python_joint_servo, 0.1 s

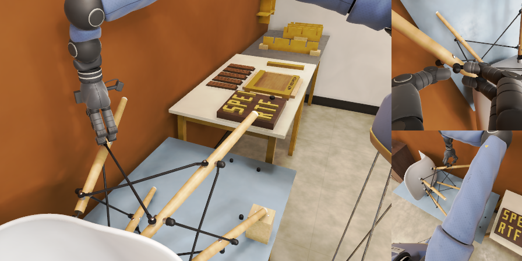R joints 107 29 -118 78 -74 18 19, 914 -250 410, 0 0 -100, -48 88 0, 21, tips 0 -22 158, 15 21 160, -15 22 160. Torso joints 755. Base. Camera 686 528 889, -5 -86 -51, -100 6 0
arm.servo_j([1.867, 0.513, -2.061, 1.370, -1.285, 0.315, 0.337])
arm.gripper.move(0.021)
arm.move_thumb(0.000, -0.022, 0.158)
arm.move_index(0.015, 0.021, 0.160)
arm.move_middle(-0.015, 0.022, 0.160)
torso.move(0.755)
base.move(0.000, 0.000, 0.000)

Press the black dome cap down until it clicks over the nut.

arm.servo_j([1.869, 0.509, -2.050, 1.392, -1.291, 0.309, 0.362])
arm.gripper.move(0.022)
arm.move_thumb(0.000, -0.023, 0.158)
arm.move_middle(-0.015, 0.021, 0.160)
